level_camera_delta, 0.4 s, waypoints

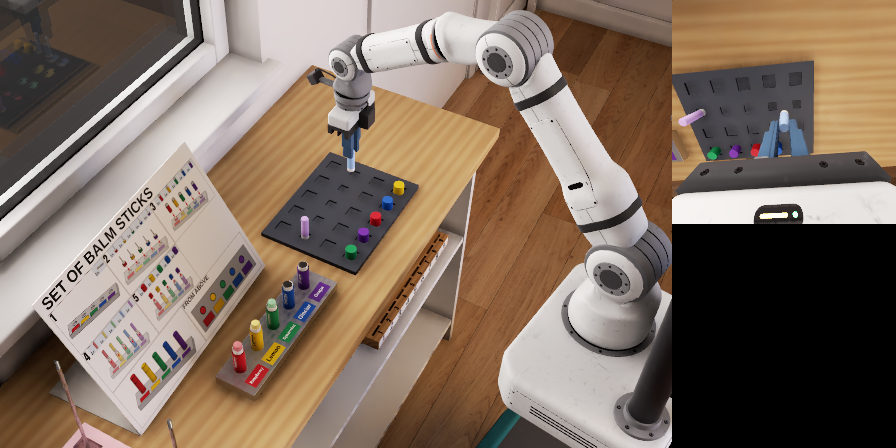R 30 1243 1416, 0 100 0, 49 0 87, 14. Camera 2148, 0 72 70, 100 0 0

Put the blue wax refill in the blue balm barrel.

R453456368500500500496
